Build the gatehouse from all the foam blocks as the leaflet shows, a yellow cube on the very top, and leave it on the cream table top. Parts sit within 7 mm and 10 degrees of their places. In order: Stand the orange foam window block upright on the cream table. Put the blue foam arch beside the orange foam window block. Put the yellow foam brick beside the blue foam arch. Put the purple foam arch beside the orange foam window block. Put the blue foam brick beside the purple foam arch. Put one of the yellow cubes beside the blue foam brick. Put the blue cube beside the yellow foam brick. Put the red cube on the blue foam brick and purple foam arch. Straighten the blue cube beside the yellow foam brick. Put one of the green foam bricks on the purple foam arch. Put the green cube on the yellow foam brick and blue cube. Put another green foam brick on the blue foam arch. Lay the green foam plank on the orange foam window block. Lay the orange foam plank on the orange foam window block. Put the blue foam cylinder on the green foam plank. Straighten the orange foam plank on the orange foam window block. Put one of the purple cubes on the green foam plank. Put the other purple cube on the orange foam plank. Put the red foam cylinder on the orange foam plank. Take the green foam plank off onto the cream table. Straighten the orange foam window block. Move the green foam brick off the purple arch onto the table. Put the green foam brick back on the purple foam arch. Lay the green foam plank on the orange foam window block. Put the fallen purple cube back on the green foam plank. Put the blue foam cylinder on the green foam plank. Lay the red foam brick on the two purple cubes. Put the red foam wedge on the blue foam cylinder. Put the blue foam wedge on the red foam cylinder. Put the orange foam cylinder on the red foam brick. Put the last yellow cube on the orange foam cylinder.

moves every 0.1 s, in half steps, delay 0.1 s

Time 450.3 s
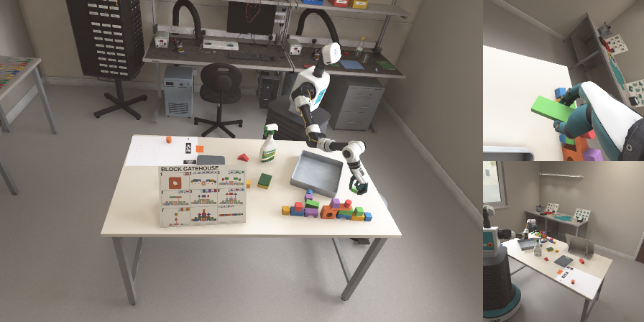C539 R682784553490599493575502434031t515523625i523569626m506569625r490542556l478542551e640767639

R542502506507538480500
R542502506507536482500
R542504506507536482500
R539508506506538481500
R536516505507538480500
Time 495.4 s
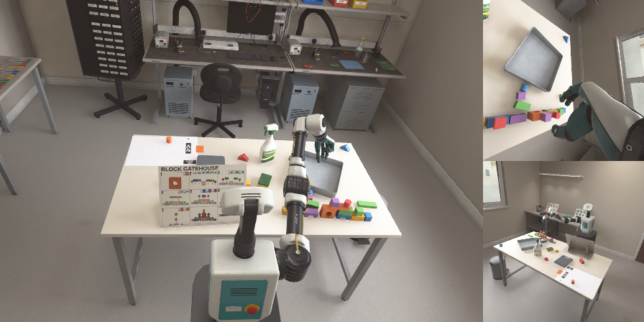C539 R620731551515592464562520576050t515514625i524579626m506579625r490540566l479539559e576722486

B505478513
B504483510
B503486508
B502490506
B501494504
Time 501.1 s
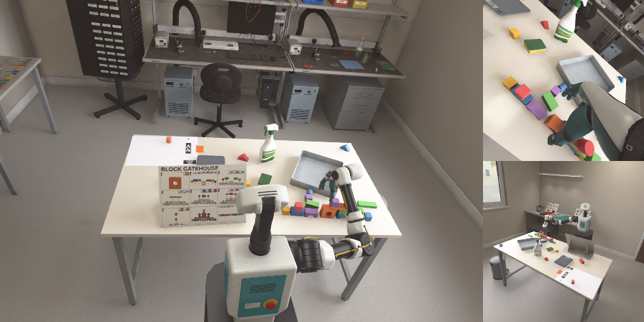C539 R628773540494598482473515595086t515496625i524597626m506597625r490540566l479539559e644762457

B518475557
B514480546
B508488529
hold
hold
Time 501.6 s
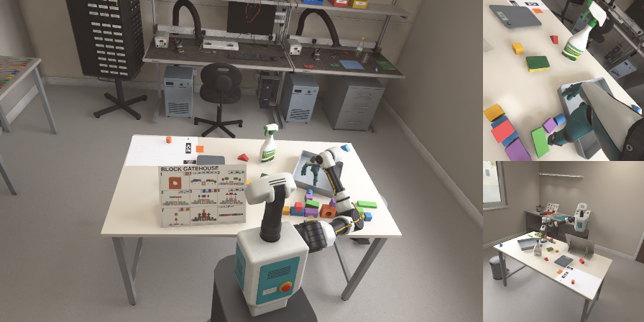C539 R614774560497598481461516591086t515496625i524597626m506597625r490540566l479539559e642761478

hold
R502500501
hold
hold
hold
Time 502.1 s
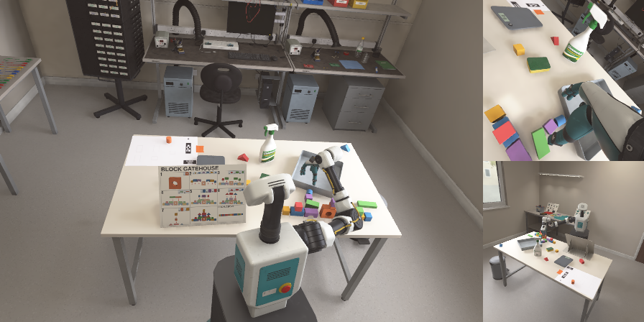C539 R614774559497598481461516591086t515496625i524597626m506597625r490540566l479539559e642762478

hold
hold
hold
hold
R504498491500490504500
R509500484502480512500
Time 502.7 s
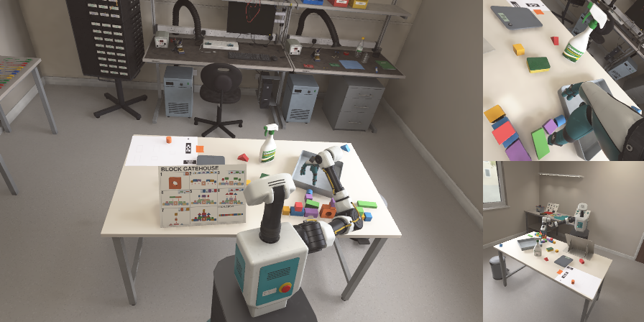C539 R614774559496598481459516590086t515496625i524597626m506597625r490540566l479539559e643761478

R518502477501472518500
R520504474501466522500
R522504473503464523500
R521504472503464523500
R522504473503464523500
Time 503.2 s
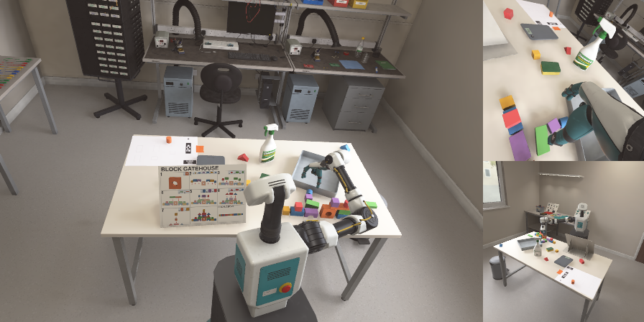C539 R618775554487597481437507578086t515496625i524597626m506597625r490540566l479539559e654746468

R521506472502462525500
R522506474502462525500
R521506472501462524500
R520506474501464522500
R518506473500466520500
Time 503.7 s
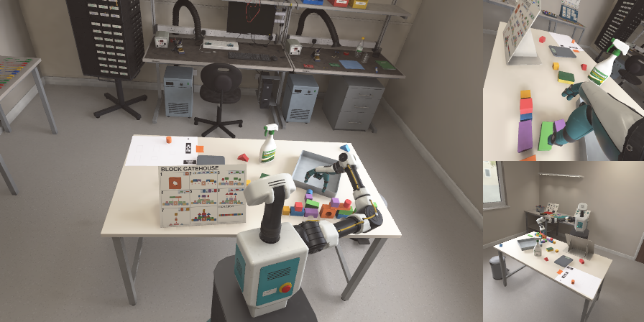C539 R624777547473593476416489552086t515496625i524597626m506597625r490540566l479539559e653748470

R514504478502470516500
R510502482501476513500
R505498489
R501498492
hold
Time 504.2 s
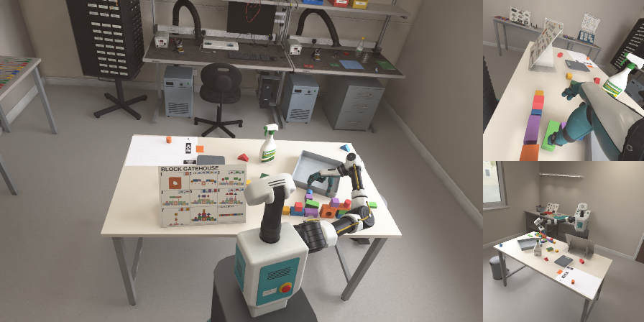C539 R626778544469591472410480538086t515496625i524597626m506597625r490540566l479539559e649752474

hold
hold
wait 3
R498496495
hold
hold
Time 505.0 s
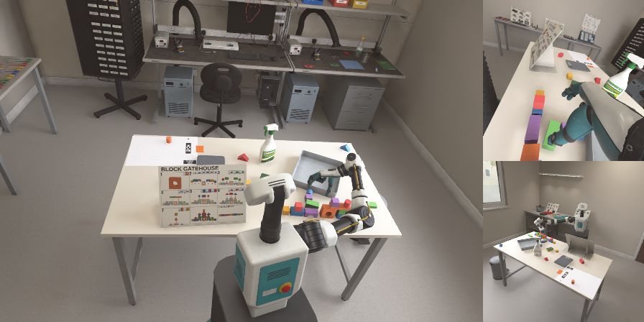C539 R626778544469591472410481538086t515496625i524597626m506597625r490540566l479539559e649752474

hold
R497518497
R497544497
R496574498500498500500
R496588500
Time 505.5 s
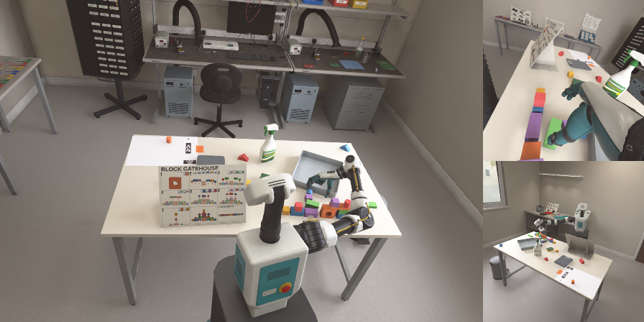C539 R626786544469591472410481538086t515496625i524597626m506597625r490540566l479539559e649755473

R496592500
R496584498
R497566497
R497550497
R499534497
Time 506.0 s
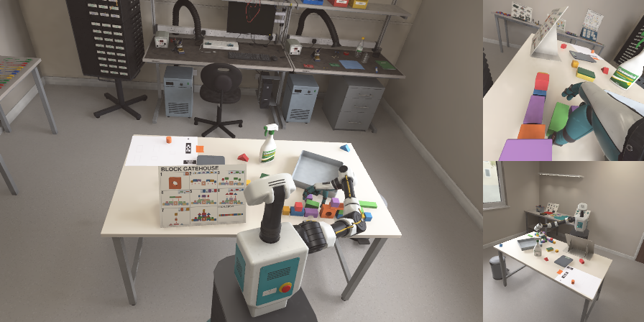C539 R625806544469591471409481538086t515496625i524597626m506597625r490540566l479539559e644764475

R499524497
R499512497
hold
Rt499500500
R498502495t498500500
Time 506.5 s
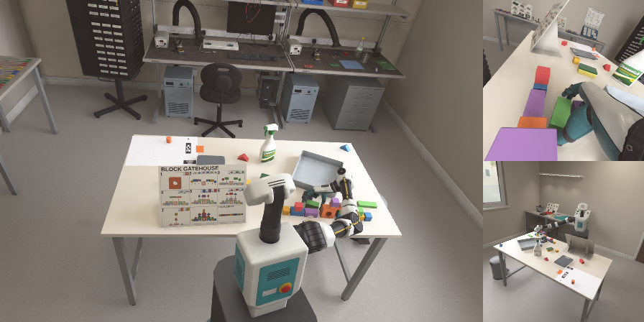C539 R625808545470591471409482537086t516496625i524597626m506597625r490540566l479539559e642765476

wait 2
Rt499504500i500496500m500495500
hold
Ri500496500
Rt499505500i500496500m500495500
Rt499506500i500496500m500495500
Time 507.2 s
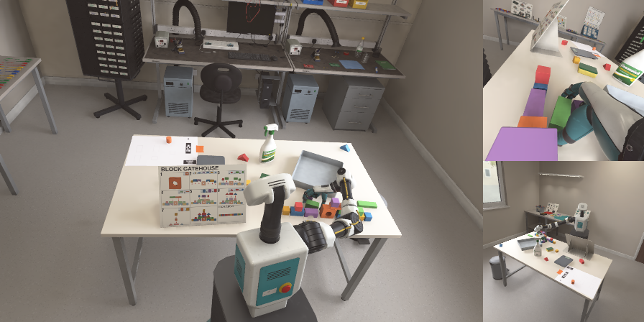C539 R626808544470591471409482537081t516497624i524593626m506592625r490540566l479539559e642765476

Ri500496500m500495500
Rt498507500i500496500m500495500
Rt498507500i500496500m500495500
Rt498507500i500496500m500495500
Rt498502501i500496500m501500500
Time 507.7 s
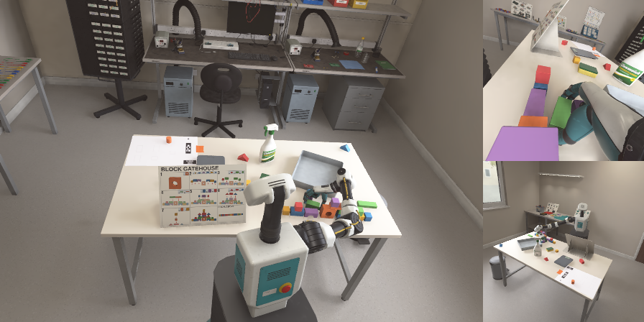C539 R626808544470591471409482538069t517501624i524585626m506585626r490540566l479539559e642765475

Ri500496500
Rt498507501i500499500m500498500
Rt498512500i500498500m500495499r500501498l500500498
Rt499517500i500496500m500493499r500500497l501500497
R497492497m500494499r500500497
R497476497t498515500i499495500r500500497l501501497
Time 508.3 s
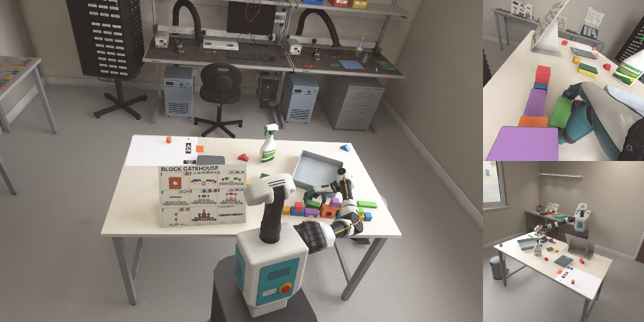C539 R626808544470591471409482538067t517503625i524585626m507585625r490540563l479539557e643765475

R494458498500502500500t499514500r500500497
R494448500498506495500i499494500m500493499r500500497l500500498
R488450502492514488500t501513500r500500497l500500498
R484460506488522482500
R477468512486528477500r500501497l500501498
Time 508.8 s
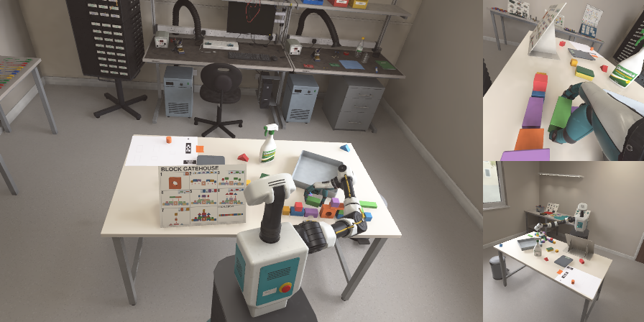C539 R624799545473591470412489545067t516503625i523585626m507585625r490540559l479540553e646761473

R474478515485528474500
R471482516486528472500
R469488517485530474500r499501499l500501499
R469490517485530474500
R468490519485530474500
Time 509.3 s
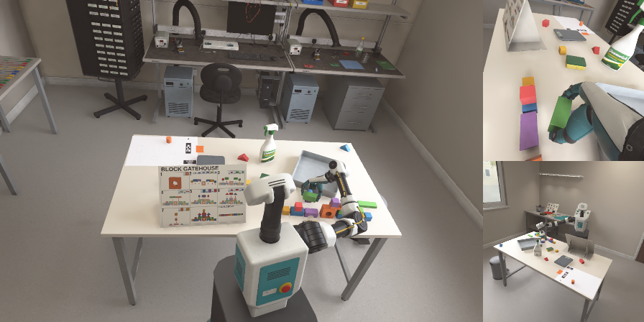C539 R619796549484592463423512563067t516503625i523585626m507585625r490541557l478541552e643764475

R469490517490530476500t501513500m499493499r500501499
R469490517497534481500
R472488514504536484500
R472488514507538488500
R472490514511538489500
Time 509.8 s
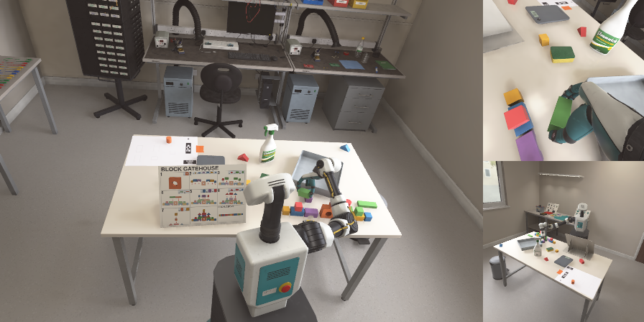C539 R612794554488592463447526581067t517503625i523585626m506585625r490542556l478541551e639769477

R472490514511540489500
R472492514512540488500
R472490514511538489500
R470492514512538492500
R472492514515536495500
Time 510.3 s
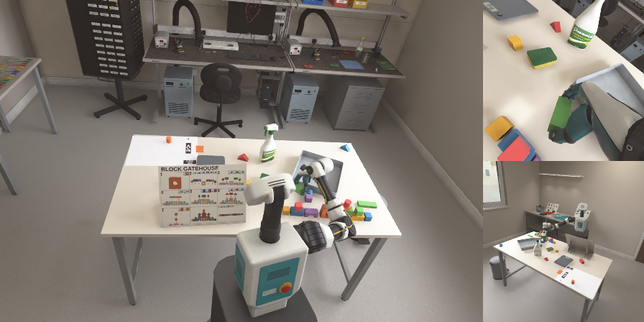C539 R605793559486596477481520596067t517503625i523585626m506585625r490542556l478541551e635775476

R472494514518536499500
R473496512521532507500
R473498512524532510500
R474500511525530513500
R474504511527530514500
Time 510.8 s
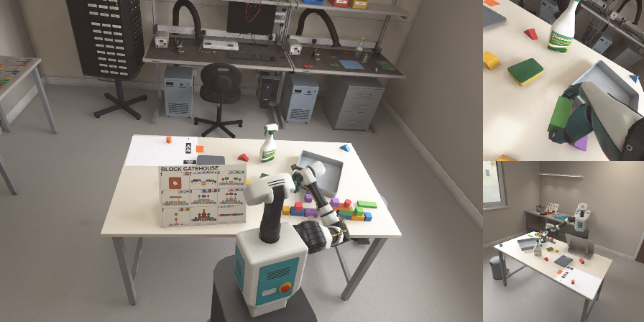C539 R599793564478598499508503600067t517503625i523585626m506585625r490542556l478541551e632782472

R474510511527530514500
R479516509527530514500
R482522506525528513500
R488522502522524509500
R493520497517520507500
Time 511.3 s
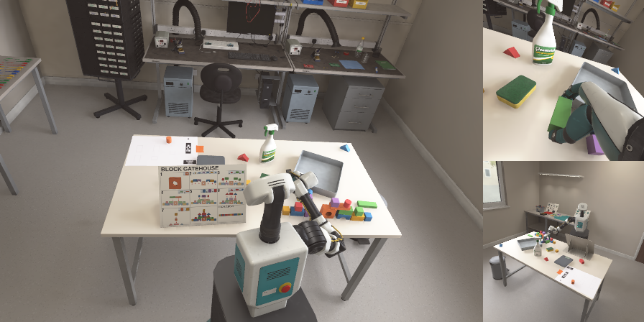C539 R594797567471593523530486595067t517503625i523585626m506585625r490542556l478541551e626793464

R497512497511514505500
hold
hold
hold
hold
hold
